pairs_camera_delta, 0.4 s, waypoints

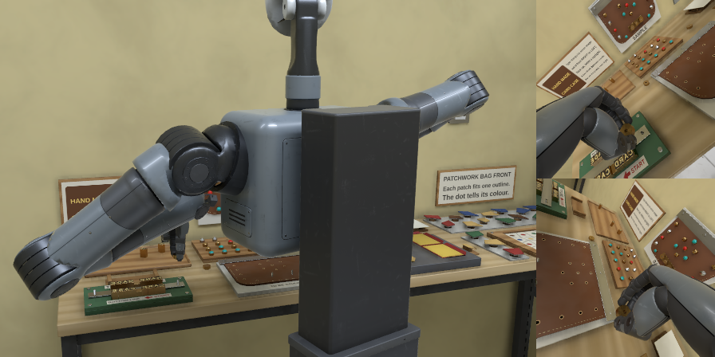R 126 128 1634, 0 98 22, -90 -10 42, 17, tips 16 27 123, 25 59 125, 6 61 124, -13 41 58. L -216 180 1379, 0 98 21, 22 21 -95, 18, tips 17 -31 123, 25 -65 124, 6 -65 124, -14 -42 56. Base. Camera 578, 0 -98 -21

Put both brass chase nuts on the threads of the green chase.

R: position x=-105 y=+14 z=-68 rotation rx=-0.5 ry=-1.6 rz=+0.0 grip=-15 thumb thumb_x=+2 thumb_y=+16 thumb_z=-4 index index_x=-1 index_y=-9 index_z=-3 middle middle_x=+0 middle_y=-7 middle_z=-3 ring ring_x=+0 ring_y=+0 ring_z=-1 | L: position x=-121 y=+5 z=-21 rotation rx=+0.0 ry=-16.2 rz=-3.2 grip=-15 thumb thumb_x=+1 thumb_y=-11 thumb_z=-4 index index_x=-1 index_y=+6 index_z=-2 middle middle_x=+0 middle_y=+6 middle_z=-2 ring ring_x=+0 ring_y=+0 ring_z=+0 | base forward=+0 left=+0 turn_left=+0.0
